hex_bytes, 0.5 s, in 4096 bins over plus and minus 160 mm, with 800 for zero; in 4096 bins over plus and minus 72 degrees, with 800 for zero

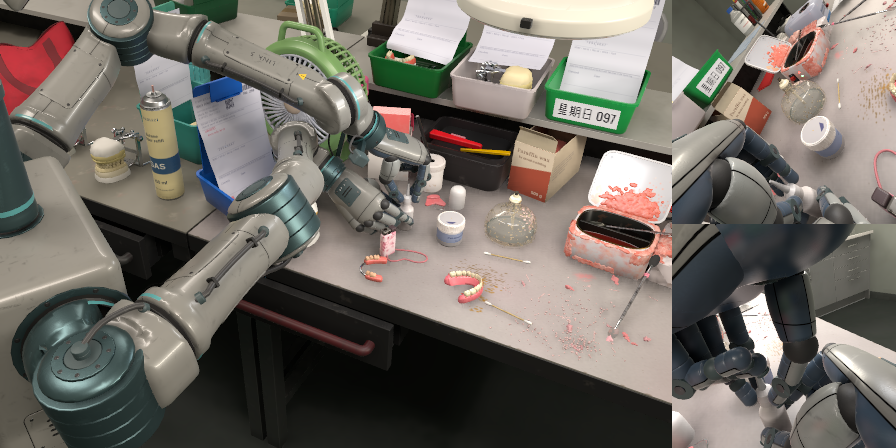R 116 667 951, 73 63 27, 34 1 -94, 3, tips 16 29 122, 16 61 122, 7 33 70, -8 28 64, -17 31 57. L 119 626 956, 6 99 11, -97 8 -22, 8, tips 15 -36 122, 24 -61 122, 7 -58 123, -8 -30 72, -17 -31 63. Camera 694, 0 58 81, 100 0 0

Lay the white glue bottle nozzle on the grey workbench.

800800800800800800FFF80080080080080080080080080080080080080080080080A7F67ED7A07B33FBFFF80B7DA7F48008008007F780F7FF8038077B97FE8057C1
